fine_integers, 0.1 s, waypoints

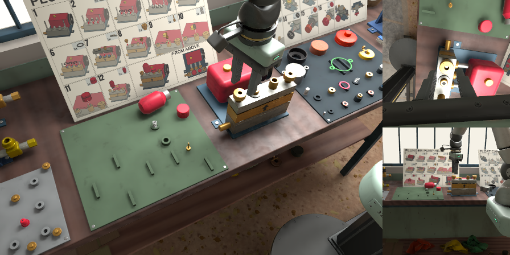R 274 -355 154, 0 0 -100, 23 -97 0, 35. Camera 587 5 621, -28 -53 -80, -89 45 1
27388,-35523,15407,-31157,-3705,-53,3529

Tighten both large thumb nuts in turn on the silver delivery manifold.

26547,-35576,16059,-30798,-5878,-38,3529
